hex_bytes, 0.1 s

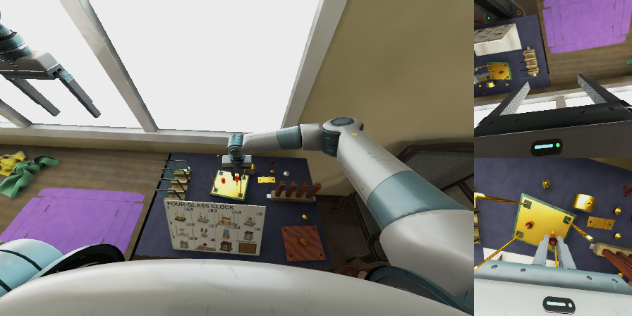R 2 728 397, 0 100 0, 100 0 1, 21. L -519 329 416, 0 100 0, -100 0 7, 128. Base. Camera 1636, 0 81 58, 100 0 0

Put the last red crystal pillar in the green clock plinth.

801800809800800800FFF800800800800800800000800800800
